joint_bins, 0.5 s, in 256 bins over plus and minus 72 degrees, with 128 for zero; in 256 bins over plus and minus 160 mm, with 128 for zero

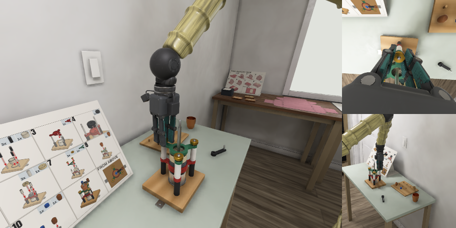R joints 121 22 25 95 -52 -42 83, 790 -213 168, 0 1 -100, -71 -70 0, 24. Torso joints 752. Base. Camera 768 244 423, 0 -94 -35, -100 -1 3

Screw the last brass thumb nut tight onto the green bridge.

128 129 129 128 126 126 122 80 128 128 128 128
